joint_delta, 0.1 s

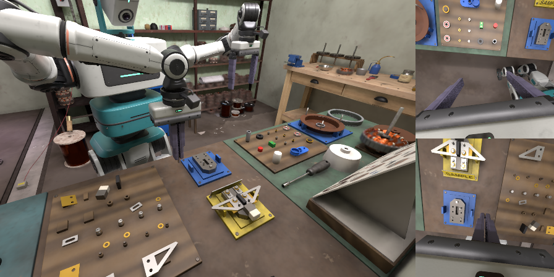R joints 117 13 -111 94 -64 76 -94, 430 -24 101, -1 -1 -100, -24 -97 1, 4. L joints 146 82 -113 116 -69 115 -143, 316 401 219, 0 0 -100, 0 -100 0, 128. Torso joints 334. Base. Camera 832 -282 444, -62 59 -52, 68 74 2

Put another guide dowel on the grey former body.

R473394513384509507498496 L500500500500501500500500 B500500500
